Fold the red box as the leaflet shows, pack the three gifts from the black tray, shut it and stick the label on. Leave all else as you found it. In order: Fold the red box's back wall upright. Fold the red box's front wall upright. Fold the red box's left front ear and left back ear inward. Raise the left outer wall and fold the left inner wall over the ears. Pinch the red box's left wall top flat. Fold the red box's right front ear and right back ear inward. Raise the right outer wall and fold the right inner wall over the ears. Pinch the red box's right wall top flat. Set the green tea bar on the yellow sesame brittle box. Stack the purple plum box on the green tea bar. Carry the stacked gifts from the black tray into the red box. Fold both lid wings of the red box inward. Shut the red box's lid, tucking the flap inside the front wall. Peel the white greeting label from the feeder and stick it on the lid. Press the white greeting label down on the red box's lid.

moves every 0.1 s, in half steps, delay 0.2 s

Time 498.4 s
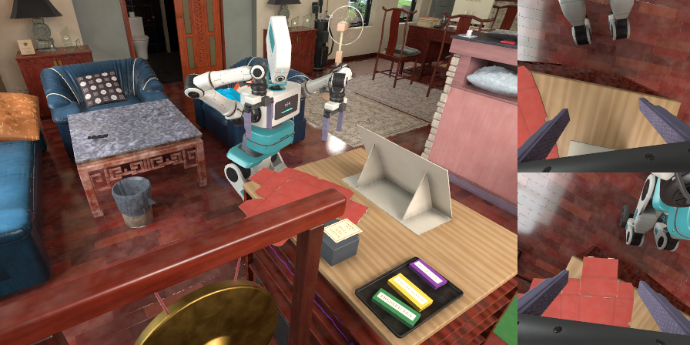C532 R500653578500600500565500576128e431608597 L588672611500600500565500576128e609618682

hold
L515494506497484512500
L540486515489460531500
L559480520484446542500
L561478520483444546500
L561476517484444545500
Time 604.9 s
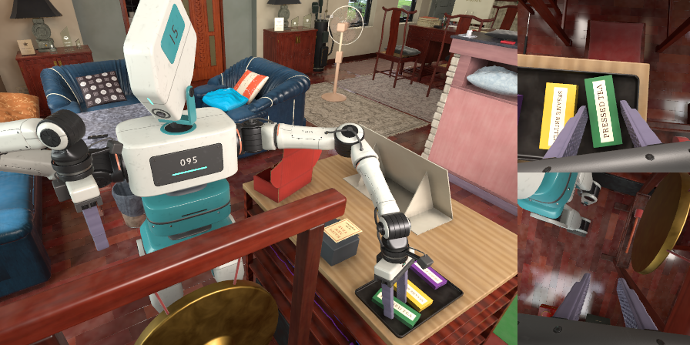C532 R411630387500600500558500419050e338579398 L596703395516597482426500432058e569612476

hold
L499500502500500500497
hold
L500500500500500500497
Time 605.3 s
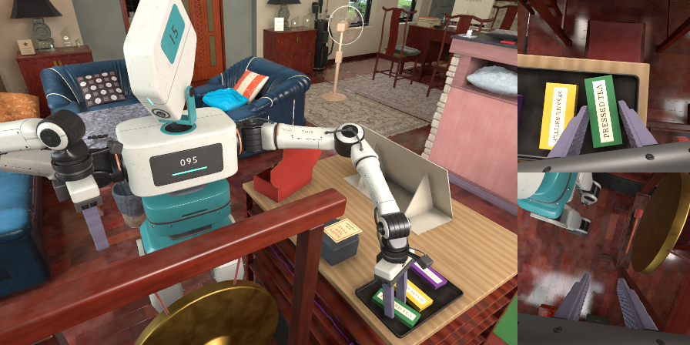C532 R411630387500600500558500419050e338579398 L596703395516597482426500432052e569612476

hold
L500500500500500500497
hold
L500496500
L500480500
L501464498
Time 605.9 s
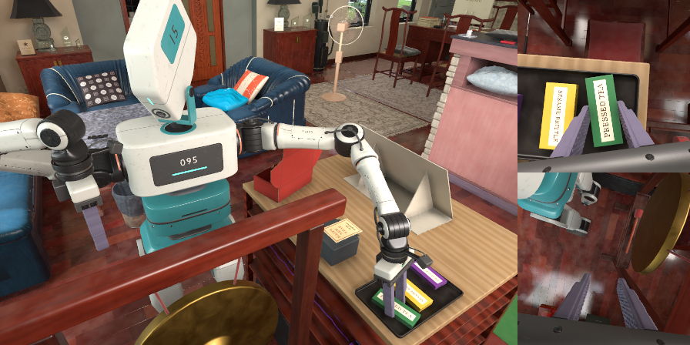C532 R411631387500600500558500419050e338579398 L596703395516597482426500432050e569612476

L498458499
L498458499
L500474500
hold
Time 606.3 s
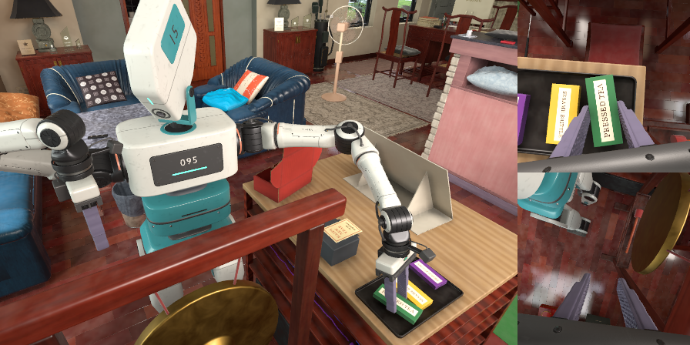C532 R411630387500600500558500419050e338579398 L596696395516597482426500432050e569609478

hold
hold
L524502519500508500500
L545506538500518500500e507504532
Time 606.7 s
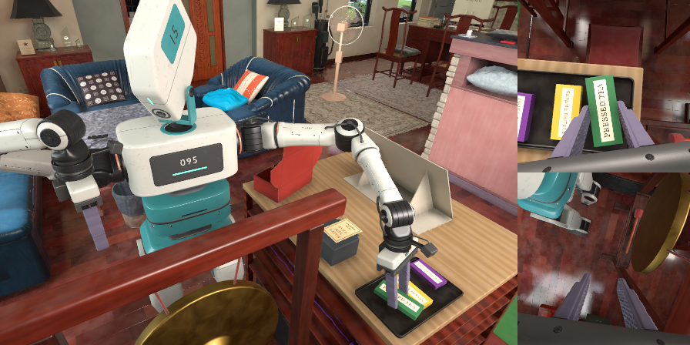C532 R411630386500600500558500419050e338579398 L596693395516597482426500432050e569608478

L552508548500520500500
L548506543500520500500
L540510534500516500500
L530514527500512500500
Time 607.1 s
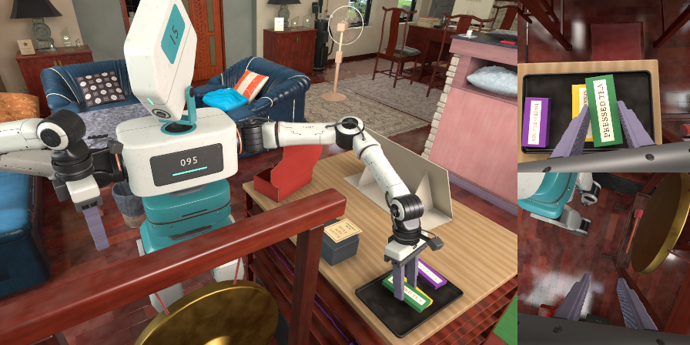C532 R411630387500600500558500419050e338579398 L607695404513597480417500444050e571610485

L521516519500508500500
L510516510
L505512503
L502504501501500498518
